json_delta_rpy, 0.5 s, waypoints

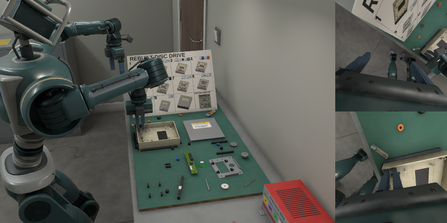R 411 14 51, 0 1 -100, 93 -35 -1, 10. L 412 238 237, 0 0 -100, 0 -100 0, 110. Base. Camera -63 -1109 762, 42 78 -47, 87 -49 -3

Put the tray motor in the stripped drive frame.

{"right": {"position": {"x": 0.4, "y": 0.1, "z": -2.5}, "rotation": {"roll": 0.0, "pitch": -0.3, "yaw": 0.1}, "grip": 0.07}, "left": {"position": {"x": 0.8, "y": 0.3, "z": -0.1}, "rotation": {"roll": 0.1, "pitch": -0.3, "yaw": 0.0}}, "base": {"forward": -0.3, "left": 0.0, "turn_left": 0.0}}
